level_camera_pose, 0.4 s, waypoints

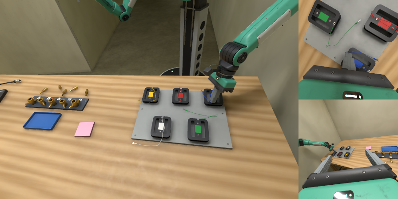R -365 181 982, 35 16 -92, -93 15 -33, 110. L 217 532 450, -24 95 -22, -20 17 96, 0. Camera 586, -10 74 67, 99 13 0
R409545496535516408407515467110 L554633362476595478480517596000

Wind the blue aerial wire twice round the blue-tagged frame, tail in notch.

R409545496535515408407515467110 L554632361462591481464504593000
